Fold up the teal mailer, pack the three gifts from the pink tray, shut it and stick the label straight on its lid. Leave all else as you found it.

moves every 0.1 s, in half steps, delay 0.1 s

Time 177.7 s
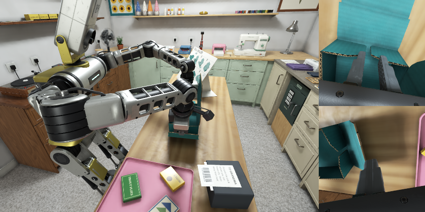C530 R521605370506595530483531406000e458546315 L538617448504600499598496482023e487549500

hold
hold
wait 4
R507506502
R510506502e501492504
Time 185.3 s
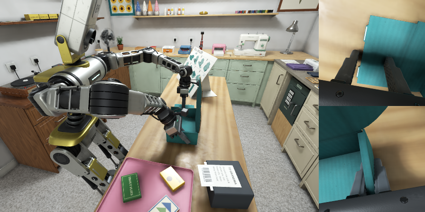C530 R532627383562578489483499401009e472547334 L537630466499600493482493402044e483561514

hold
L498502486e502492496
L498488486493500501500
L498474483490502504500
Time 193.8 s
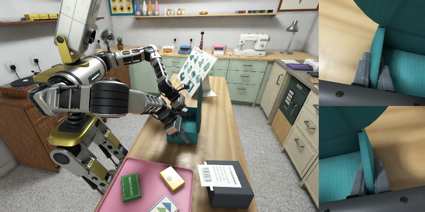C530 R533627383562578488482499402009e473547334 L543626435564576489482502402010e487556503

L503548500
hold
hold
hold
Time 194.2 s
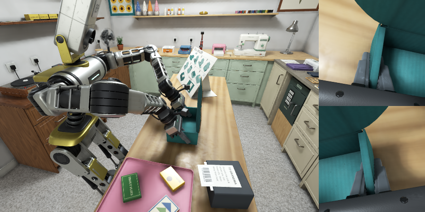C530 R533627383562578488482499402009e473547334 L542627435563577489482502402009e487556503

R504510502499498499495 L501524499501500499495
R503502500500498500495 L497504497501500499495
R495490491501496499495 L483488488500496497495e502488490
R484478480501492499500 L465476478500492497500
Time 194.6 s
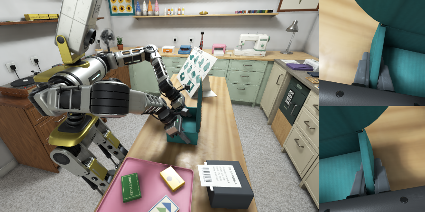C530 R533627383562578488482499402009e472547334 L542627435562578490482501402009e487556503

R473482471500488500500e470492454 L447480470500490497500
R469500469499488501500e469514447 L443500468501488499500
R479518481500492503500e481524463 L463516477
R492522494e499516493 L486522491500498500500
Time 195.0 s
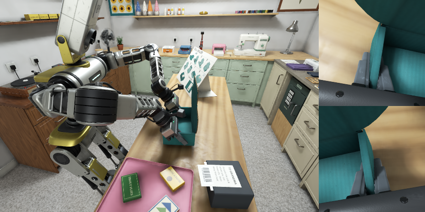C530 R527624378564577493491499400009e466547324 L533624430564577495490502400009e489554498

R500514503e504508502
R500508503e504506504 L500506500
hold
hold
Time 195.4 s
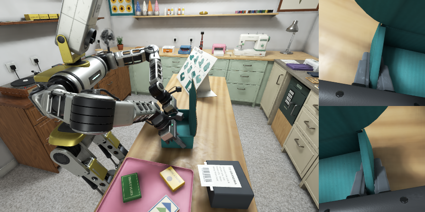C530 R526627377563578494492499400009e466549323 L531627429563578496492501400009e489555497

R503504503
R506502503500500500515 L501502499500500500515
R506498503 L500498500
R501486501501500501500 L497486500500500500500
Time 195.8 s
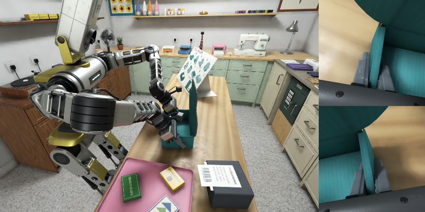C530 R527627377562578495493499400024e466549323 L531627429562578496492501400024e489555497

R486458500501502513500 L484458501501500513500
R470428498503502524540 L467426503501500524496
R462420492505504531540 L452418510502504528500
R462432480504508534530 L440428518505510531500
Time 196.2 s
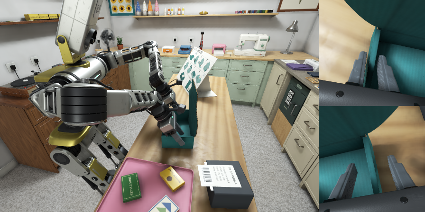C530 R523616377552585496491500400064e463542322 L526616429553585496491500400020e487549499

R469450464506516536500 L423446531506518530500
R474466445510524537500 L408460545508528529500
R475478435510528537500 L396472553508532529500
R473484433510530537500 L395476554506534527500
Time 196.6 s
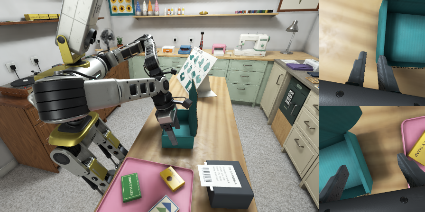C530 R516606367528596496478502403083e456537317 L508605437533594493475502403020e482542509

R463488434510536531500e471502475 L408480551508532523500
R451492436508544526500e464502470 L421484544508526520500
R436500440506552519500e450506462 L439488532504520516500
R420506446505558514500 L458494523502514511500
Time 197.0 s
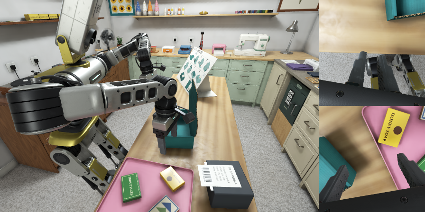C530 R507604353505600499450501414083e449538311 L490600447517598493455501411020e474541522

R405510451503564509500e420536443 L477496513503508506500
R396514453501570504500e406556440 L491498505
R388516454501574501500e394564448
R397516460500570500500e392570458 L500500500500500503500
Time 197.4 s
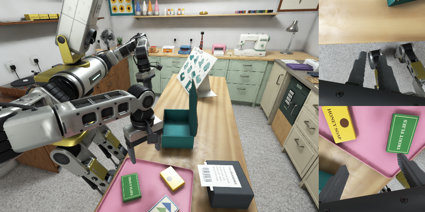C530 R486606343500600501414500448083e432545300 L485600450513599493450500413020e471541525

R436512475499542501500 L500500500
R478504491499514501500
hold
L500502500
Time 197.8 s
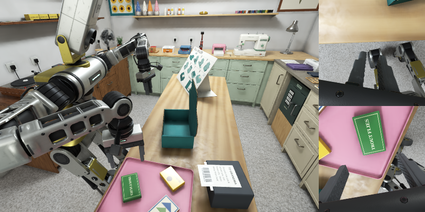C530 R474608339500600501404500472083e417555294 L485600450512599493450500413020e471541525

hold
hold
R499500499
R496498498
hold
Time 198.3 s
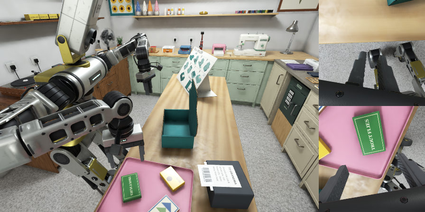C530 R474608339500600500404500472083e417555294 L485600450512599493450500413020e471541525

hold
hold
R505540476500502500496
R510578455
R510588458
